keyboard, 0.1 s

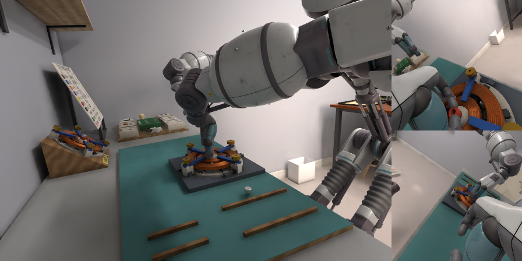R -44 189 982, 1 100 0, 33 -1 -94, 17, tips 24 32 133, 25 84 135, 9 54 92. L 24 254 671, 1 100 4, -5 4 -100, 4, tips 23 -40 132, 27 -73 135, 9 -55 79. Base. Camera 313, -2 25 97, 100 9 0

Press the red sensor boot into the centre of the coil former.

R> x1 L> r1 x4
